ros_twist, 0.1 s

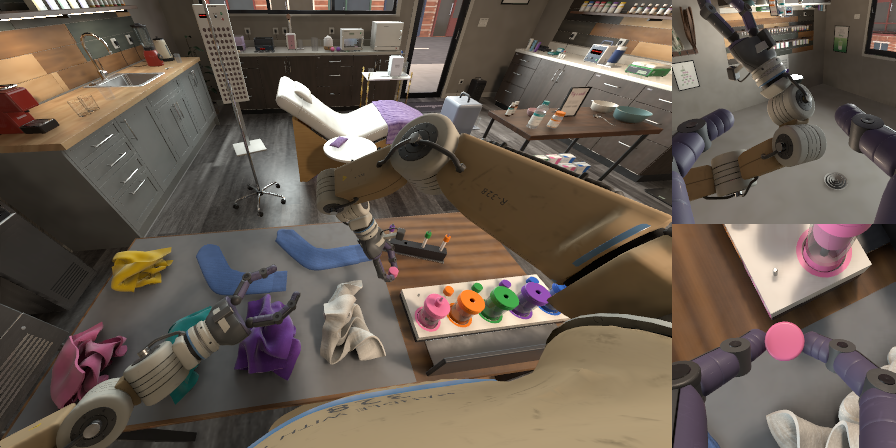R 337 -293 978, -40 -40 -82, -72 70 1, 21, tips 0 -19 146, 0 19 146. L 348 -4 1082, 35 -94 0, 94 35 0, 70, tips 0 43 146, 0 -43 146. Base. Head -22 46. Camera 80 -16 1511, 65 -27 -71, -38 -93 1

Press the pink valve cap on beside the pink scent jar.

right_twist: {linear: {x: -0.004, y: 0.008, z: 0.004}, angular: {x: 0.00, y: 0.00, z: 0.00}}
right_gripper: {position: 0.005}
right_thumb: {thumb_x: 0.000, thumb_y: 0.000, thumb_z: 0.000}
right_index: {index_x: 0.000, index_y: 0.000, index_z: 0.000}
left_twist: {linear: {x: -0.003, y: 0.009, z: 0.001}, angular: {x: 0.00, y: 0.00, z: 0.00}}
left_gripper: {position: 0.070}
left_thumb: {thumb_x: 0.000, thumb_y: 0.000, thumb_z: 0.000}
left_index: {index_x: 0.000, index_y: 0.000, index_z: 0.000}
cmd_vel: {linear: {x: -0.023, y: -0.080}, angular: {z: 0.01}}
head: {pan: 0.00, tilt: 0.00}
